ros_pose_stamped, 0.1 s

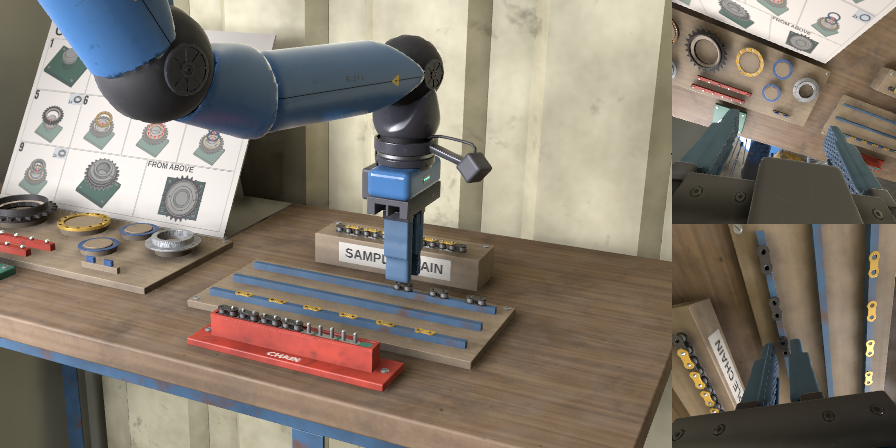R 529 -454 45, 0 0 -100, -98 17 0, 16. L 616 -67 294, 0 0 -100, 0 -100 0, 94. Base. Camera -433 -676 420, 91 29 -31, 30 -95 0
right_pose: {position: {x: 0.5289, y: -0.4539, z: 0.0451}, orientation: {x: 0.642, y: -0.766, z: 0.002, w: 0.000}}
right_gripper: {position: 0.0157}
left_pose: {position: {x: 0.6159, y: -0.0671, z: 0.2938}, orientation: {x: -1.000, y: 0.000, z: 0.000, w: 0.000}}
left_gripper: {position: 0.0940}
base: {forward: 0.0000, left: 0.0000, turn_left: 0.000}

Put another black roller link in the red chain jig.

right_pose: {position: {x: 0.5282, y: -0.4536, z: 0.0396}, orientation: {x: 0.646, y: -0.764, z: 0.002, w: 0.000}}
left_pose: {position: {x: 0.6160, y: -0.0671, z: 0.2937}, orientation: {x: -1.000, y: 0.000, z: 0.000, w: 0.000}}
base: {forward: 0.0001, left: 0.0000, turn_left: 0.000}
